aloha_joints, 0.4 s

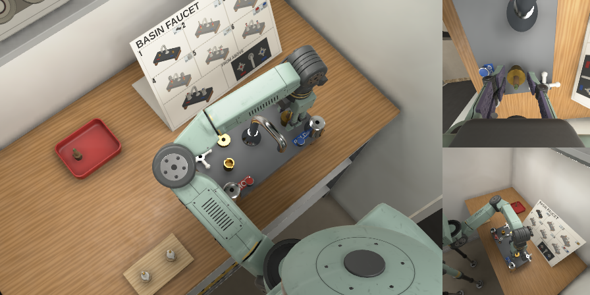R joints -15 108 68 109 65 104 -2, 533 -291 113, 0 0 -100, 99 -14 0, 43. Torso joints 579. Base. Camera 222 269 1328, 27 -28 -92, -64 -77 5
[-0.260, 1.882, 1.192, 1.894, 1.143, 1.812, -0.034, 0.36, 0.579, 0.000, 0.000, 0.000]

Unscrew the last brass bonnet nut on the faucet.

[-0.256, 1.872, 1.183, 1.893, 1.150, 1.823, 0.847, 0.36, 0.578, 0.000, 0.000, 0.000]
